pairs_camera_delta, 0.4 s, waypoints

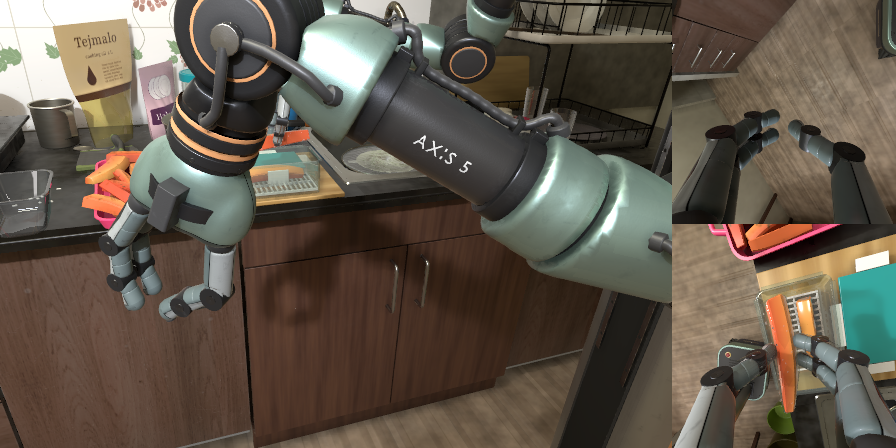R -115 -173 958, -20 92 34, -16 -38 91, 16, tips 0 -15 145, 12 17 146, -12 20 147. L -146 59 402, -43 73 53, 84 53 -5, 9, tips 0 13 145, 12 -13 147, -12 -13 147. Base. Camera 1238, 3 -89 -46

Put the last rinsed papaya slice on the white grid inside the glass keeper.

R: position x=-18 y=+34 z=+20 rotation rx=-4.1 ry=+11.4 rz=-16.7 grip=-15 thumb thumb_x=+0 thumb_y=+8 thumb_z=-3 index index_x=+0 index_y=-6 index_z=-2 middle middle_x=+0 middle_y=-7 middle_z=-2 | L: position x=+1 y=+0 z=-1 rotation rx=+0.0 ry=+0.0 rz=+0.0 grip=+1 thumb thumb_x=+0 thumb_y=+0 thumb_z=+0 index index_x=+0 index_y=+1 index_z=+0 middle middle_x=+0 middle_y=+1 middle_z=+0 | base forward=+0 left=+0 turn_left=+0.0
